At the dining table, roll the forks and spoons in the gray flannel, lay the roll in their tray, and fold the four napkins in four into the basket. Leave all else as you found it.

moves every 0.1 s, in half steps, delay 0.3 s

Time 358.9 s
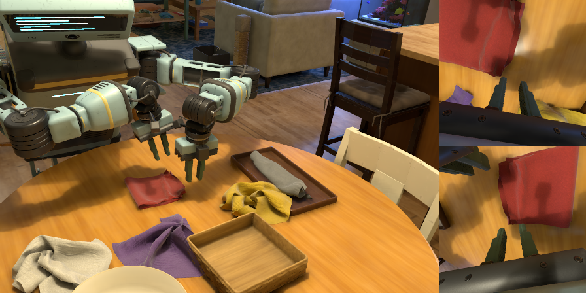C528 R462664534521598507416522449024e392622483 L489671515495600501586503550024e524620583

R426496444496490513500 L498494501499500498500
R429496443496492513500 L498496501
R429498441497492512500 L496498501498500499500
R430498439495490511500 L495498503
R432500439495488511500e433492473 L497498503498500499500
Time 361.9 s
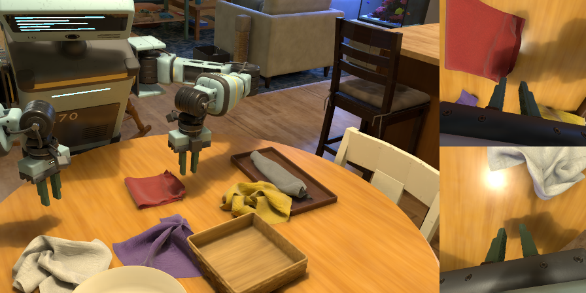C528 R404664471500600500450500413024e328622461 L484669518497600499586504550024e525619586

L423500478485504485500
L418504481483504487500e474490439
Re500492500 L416508482482504489500
L416512487482504489500
L420518490484504489500
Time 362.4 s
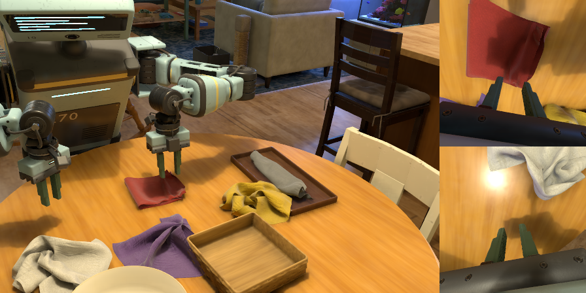C528 R403664471500600500450500413024e328622461 L469669514506599489588500548036e521618576

L432524489486504492500
L447526489488502492500
L463528492491500495500
L476526495495500496500
L490516497
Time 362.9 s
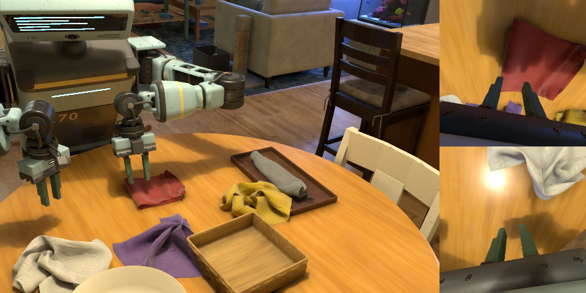C528 R403664471500600500450500413024e328621461 L449673510515595474589498545036e512619559

hold
L500500500
hold
hold
L500506500
L502514499
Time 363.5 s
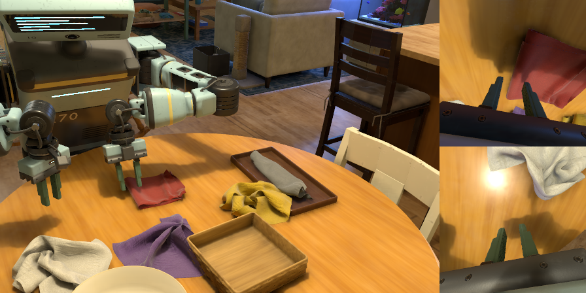C528 R404664471500600500450500413024e328621461 L445678509517594471589497545036e507621553

L502520499
L504522499
L502518499
L502516499
L502514501
L502510501
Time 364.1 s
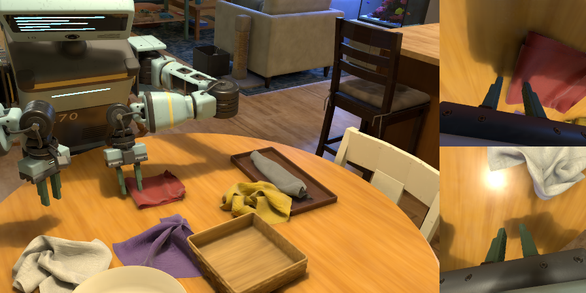C528 R403664471500600500450500413024e327621461 L445681509517594471589497545036e507624553

L502508501
R500500500
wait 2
L502508501500500500496
hold
L502506501499500502496
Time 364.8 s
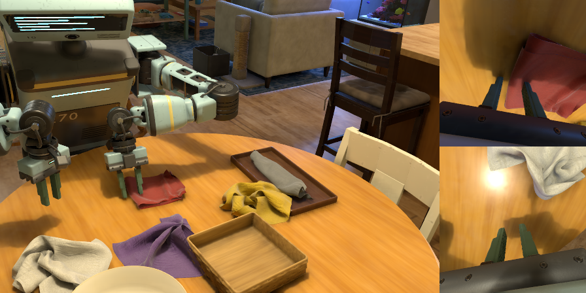C528 R403664471500600500450500413024e327621461 L446684509518594471589497545035e507625554

L500508500499500502496
L498508499499500502496
L498508499501500502496
L498508499501500502496
L498508499499500502496
